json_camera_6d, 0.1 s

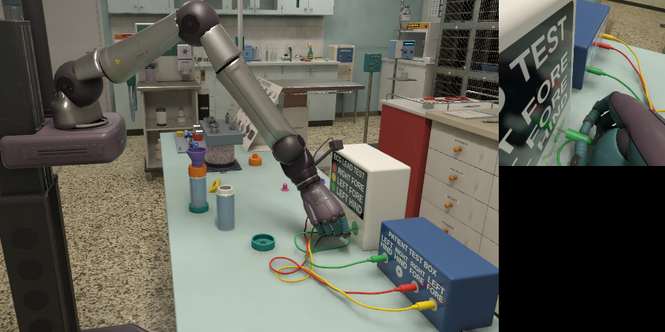R 219 158 979, 43 77 48, 22 42 -88, 1, tips 17 35 106, 18 57 108, 7 45 64, -10 43 56, -22 42 51. Base. Camera 486, 0 -95 -31
{"arm": {"position": [0.219, 0.158, 0.979], "rotation": [0.877, -0.480, -0.010, 0.220, 0.421, -0.880], "gripper": 0.001, "thumb": [0.017, 0.035, 0.106], "index": [0.018, 0.057, 0.108], "middle": [0.007, 0.045, 0.064], "ring": [-0.010, 0.043, 0.056], "little": [-0.022, 0.042, 0.051]}, "base": [0.000, 0.000, 0.000]}

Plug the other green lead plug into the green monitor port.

{"arm": {"position": [0.231, 0.154, 0.983], "rotation": [0.876, -0.483, -0.011, 0.221, 0.421, -0.880], "gripper": 0.000, "thumb": [0.022, 0.058, 0.091], "index": [0.024, 0.034, 0.090], "middle": [0.007, 0.045, 0.064], "ring": [-0.010, 0.044, 0.055], "little": [-0.021, 0.041, 0.051]}, "base": [0.000, 0.000, 0.000]}
